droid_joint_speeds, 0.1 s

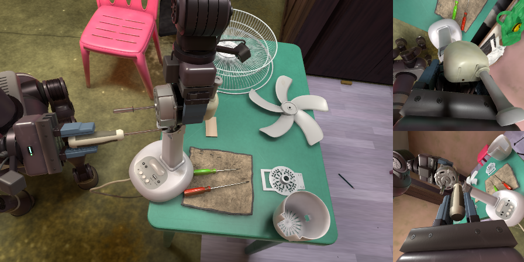R joints 66 6 -68 81 12 -7 94, 521 328 1027, 21 98 -5, 62 -17 -76, 25. L joints 64 103 -72 104 106 -59 92, 531 517 1054, 20 -14 -97, 96 -19 22, 74. Torso joints 246. Camera 788 368 1447, -42 30 -86, 43 90 10

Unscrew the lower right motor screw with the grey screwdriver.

[0.00, 0.00, 0.00, 0.00, 0.00, 0.00, 0.00, 1.00, 0.00, 0.00, 0.00, 0.00, 0.00, 0.00, 0.00, 0.31, 0.000]
